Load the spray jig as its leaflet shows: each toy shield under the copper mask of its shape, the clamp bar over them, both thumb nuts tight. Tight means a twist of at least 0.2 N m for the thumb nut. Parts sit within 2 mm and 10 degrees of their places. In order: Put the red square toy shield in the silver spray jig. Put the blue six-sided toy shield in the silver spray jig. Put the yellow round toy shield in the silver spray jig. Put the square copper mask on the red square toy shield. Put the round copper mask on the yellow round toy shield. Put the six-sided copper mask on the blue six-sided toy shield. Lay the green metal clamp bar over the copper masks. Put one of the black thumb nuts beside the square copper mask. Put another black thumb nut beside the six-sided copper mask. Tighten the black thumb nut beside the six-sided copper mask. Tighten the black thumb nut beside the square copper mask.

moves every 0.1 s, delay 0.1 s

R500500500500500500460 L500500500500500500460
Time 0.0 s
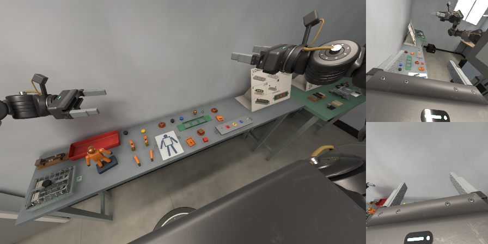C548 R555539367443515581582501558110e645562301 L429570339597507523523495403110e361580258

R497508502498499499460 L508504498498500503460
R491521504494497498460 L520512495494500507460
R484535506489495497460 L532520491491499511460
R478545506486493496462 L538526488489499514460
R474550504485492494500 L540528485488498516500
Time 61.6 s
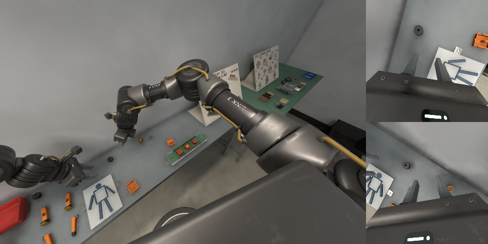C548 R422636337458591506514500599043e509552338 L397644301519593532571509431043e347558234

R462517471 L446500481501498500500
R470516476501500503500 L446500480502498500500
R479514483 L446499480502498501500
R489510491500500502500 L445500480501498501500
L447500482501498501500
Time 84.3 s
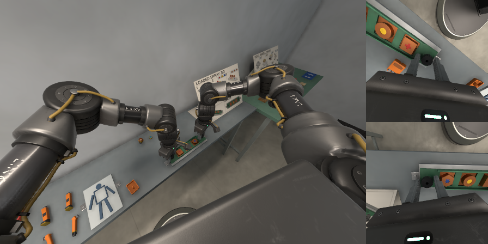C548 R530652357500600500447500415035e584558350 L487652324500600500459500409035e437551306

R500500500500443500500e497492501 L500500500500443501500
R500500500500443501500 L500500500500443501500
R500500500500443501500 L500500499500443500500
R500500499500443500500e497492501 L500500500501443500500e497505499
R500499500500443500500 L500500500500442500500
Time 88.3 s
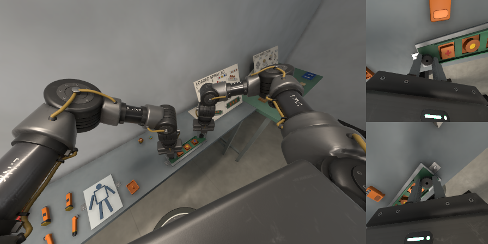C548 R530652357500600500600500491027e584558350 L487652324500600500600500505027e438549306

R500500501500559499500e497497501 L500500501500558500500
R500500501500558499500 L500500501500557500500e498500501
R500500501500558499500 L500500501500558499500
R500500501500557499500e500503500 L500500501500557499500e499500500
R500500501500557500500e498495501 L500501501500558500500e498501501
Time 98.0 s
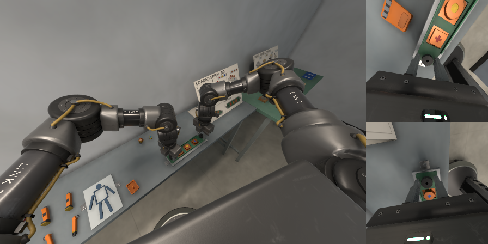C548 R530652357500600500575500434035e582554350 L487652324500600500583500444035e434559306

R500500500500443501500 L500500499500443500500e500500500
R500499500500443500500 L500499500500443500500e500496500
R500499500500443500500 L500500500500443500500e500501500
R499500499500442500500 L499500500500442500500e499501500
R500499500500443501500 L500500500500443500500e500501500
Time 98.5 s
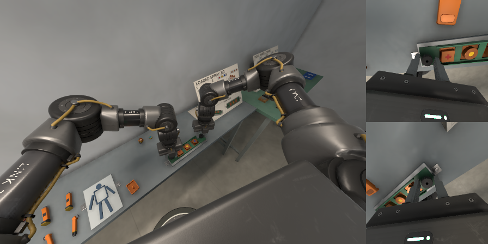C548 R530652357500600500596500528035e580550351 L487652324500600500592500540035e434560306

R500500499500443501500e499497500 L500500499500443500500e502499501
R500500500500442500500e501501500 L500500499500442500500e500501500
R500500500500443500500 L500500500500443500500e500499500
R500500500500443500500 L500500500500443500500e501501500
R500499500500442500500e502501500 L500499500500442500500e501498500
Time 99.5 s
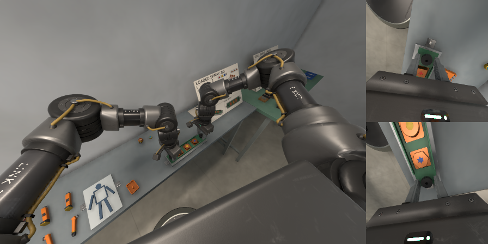C548 R529652357500600500434500575035e579548351 L487652324500600501424499565035e434559306

R500500500500465500500 L500500500500465500500
R500500500500488500500 L500500500500489500500
R500500500500519500500 L499500500500519500500
R500500500500542500500 L500500500500542500500
R500500500500554500500 L500500500500554500500e505484501
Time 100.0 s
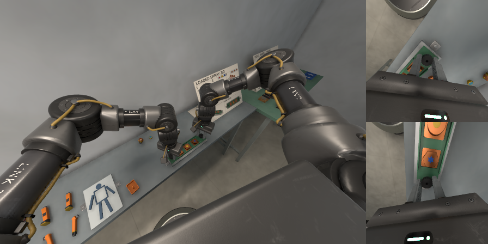C548 R530652357500600500419500558027e579548351 L487652324500600500412500547027e434559306

R500500500500557500500 L500500500500557500500
R500500500500557500500 L500500500500557500500
R500500500500556500500 L500500500500556500500e507484500
R500500500500555500500e503506500 L499500500500555500500
R500500500500555500500 L499500500500555500500e504491500
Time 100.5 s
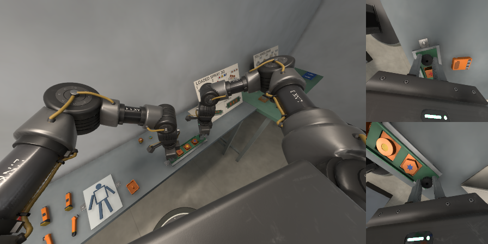C548 R530651357500600500504500600027e582551351 L487651324500600500490500600027e437551306

R500500500500556499500 L499500500500556500500
R500500500499557499500 L499500500501557500500e500500500
R500500500500556500500 L499500500501556500500e500501499
R500500499500557500500 L499500500501557500500e501503499
R500500499500556500500e504508499 L500500500501557500500e499502500
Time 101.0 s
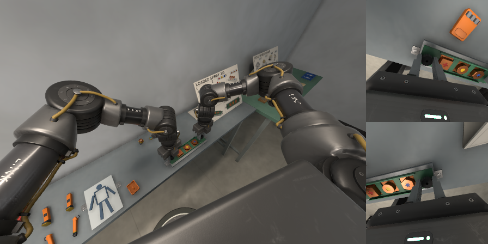C548 R530652357500600500585500552027e583555350 L487652324500600500577500563027e438549306

R500500499500556500500 L500500500500556500500e501501500
R500500499500556500500 L500500500501555500500e501500500
R500500499500556500500 L499500500501556500500e500498500
R500500499499556500500e499500500 L499500500500557500500e498501500
R499500499499556500500e498497501 L499500500500557500500e501501500
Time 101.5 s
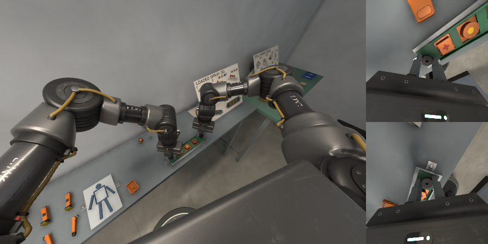C548 R530652357500600500591500459027e584559350 L487652324500600500596500471027e438549306

R499500499500557499500 L499500500500556500500e499502500
R499500499500556499500 L499500500500556500500e499501500
R499500499499557500500e499500500 L500500500500557500500e499501500
R499500500499556500500e498496501 L500500500500557500500e500500501
R499500500499557500500 L500500500500557500500e502498500
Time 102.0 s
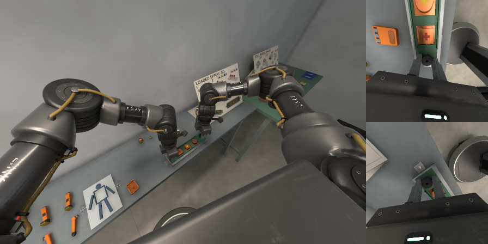C548 R530652357500600500516500401027e584559350 L487652324500600500529500404027e438549306

R499500500499557500500 L499501500500557500500e500500500
R499500500500558500500e501503500 L500501500500558500500e500499501
R499500500500554500500e498496501 L500501500500554500500e499501501
R499500500500536500500 L500500500500536500500
L500500500500516500500
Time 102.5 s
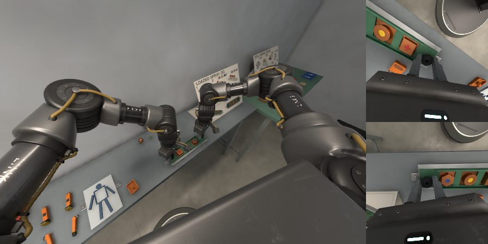C548 R530652357500600500430500428028e584559350 L487652324500600500440500420027e438549306

R500500499500503500500
hold
hold
R500500499500523500500 L500500500500514500500
R500500499500541500500e500503500 L500500500500525500500
R500500499499534500500 L500500500500521500500
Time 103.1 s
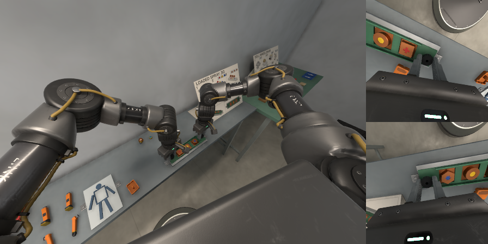C548 R530652357500600500420500440027e584559350 L487652324500600500431500428027e439549306

R500500500499515500500 L500500499500510500500
hold
hold
R499500501501501500510
R499500501501498500508
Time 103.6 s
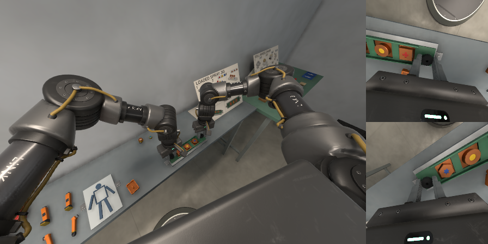C548 R530652357500600499406500466027e584559350 L487652324500600500419500442027e440547306

R500500500501483500500
R500500500500466500500
R500500500500456500500
R500499500500454500500e497493501
R500499499500453500500
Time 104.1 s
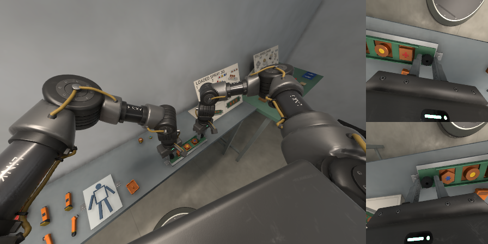C548 R530652357500600500431500427035e584558350 L487652324500600500419500442027e440547306

R500500499500457501482
R500500499500472500500
R500500500500491500500 L500500500500502500500
R499500500500510500500 L500500500500514500500
R499500500500523500500 L500500500500525500500
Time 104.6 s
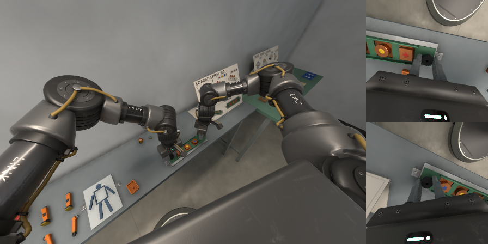C548 R530652357500600500472500404027e583556350 L487652324500600500418500443027e440547306

R500500500500520500500 L500500500500521500500
L500500499500509500500
R501500499500503500500
hold
hold
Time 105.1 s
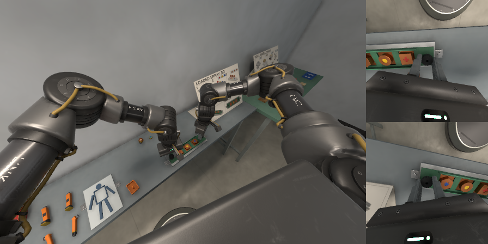C548 R529652357500600500453500412027e584558350 L487652324500600500407500463027e441545306

L500500499500500500510
L500500499500496500508
L500500499500478500500
L500500500500457500500
L500500500500445500500
L500499500500444500500
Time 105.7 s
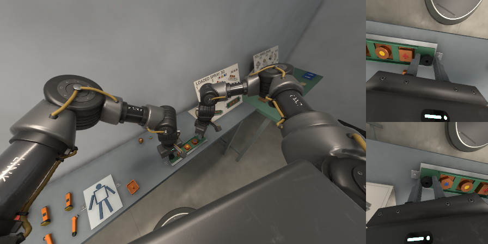C548 R530652357500600500452500412027e584558350 L487652324500600500422500438035e440548306

L500499500500443500500
L500500500500443500500
L500500500500443500500
L500500500500446500482
L500500499500465500500
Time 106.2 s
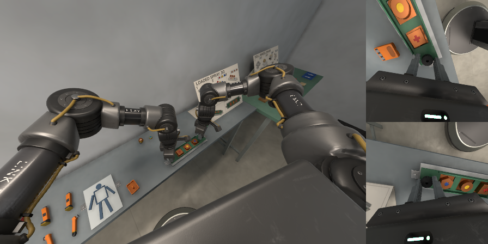C548 R530652357500600500452500412027e584558350 L487652324500600500509500400035e436556306

R501500499500503500500 L500500499501489500500
R501500499500514500500e500499500 L500500501501519500500
R501500499499525500500 L500500500500539500500
R500500499499521500500 L499500500500533501500
L499500500500516500500
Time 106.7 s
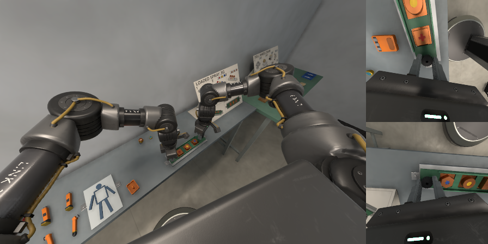C548 R530653357500600500438500421028e584558350 L487653324500600500515500401028e435557306

hold
R499500501500501500500
hold
R499500501500501500510
R499500501500501500508
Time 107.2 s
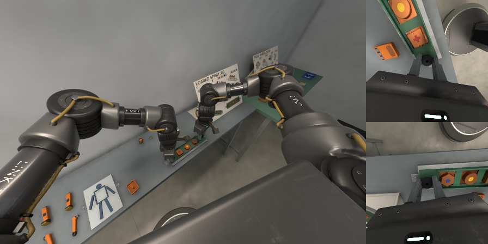C548 R530653357500600499432500426027e584558350 L487653324500600500502500400027e435556306

R499500500500489500500
R500500499500467500500
R500499500500449500500e497491501
R500500500500442500500
R500500500500441500500
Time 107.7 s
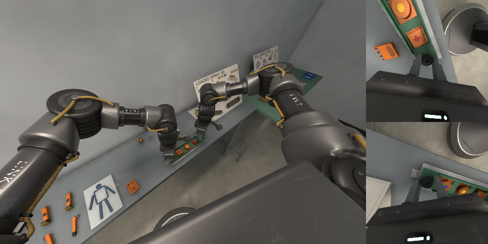C548 R530652357500600500475500403035e583557350 L487652324500600500502500400027e435555306

R500500499500442501500
R500499500500442501500e498491501
R500499500500443500500
R499500500501442500500
R499501500500442500500e497492502
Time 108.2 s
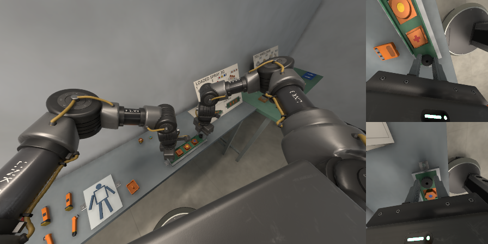C548 R530652357500600500569499428035e582553351 L487652324500600500501500400027e435555306

R500500500500442500500
R500499500500442500500
R500500499500442501500e495492500
R500500500500442501500e498493500
R500499500500442500500e501500500
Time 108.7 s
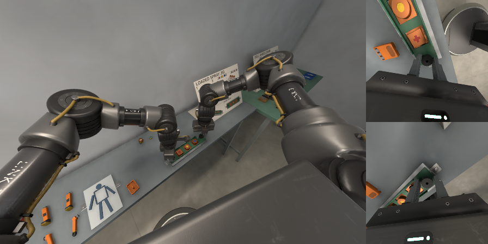C548 R530652357500600500598500521035e579549351 L487652324500600500501500400027e435555306

R500499500500442500500
R500500500500442500500
R500500500500442500500e501501500
R499500500500442501500
R500500500500442501500
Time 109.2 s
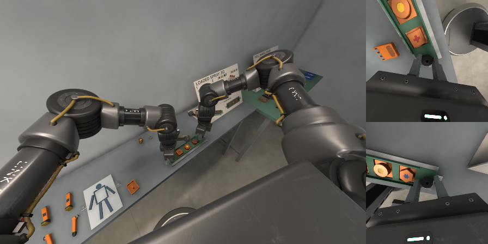C548 R530652357500600500533500594035e579548351 L487652324500600500501500400027e435555306

R500500500500442500500e499501500
R499500500500442500500
R500500500500442500500
R500499500500443500500
R500500500500454500482
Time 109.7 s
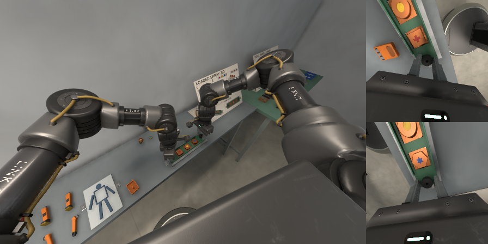C548 R530652357500600500437500578035e579548351 L487652324500600500501500400027e435555306

R499500500500476500500
R500500500500505500500
R500500500500533500500
R500500500500551500500
R500500500500559500500
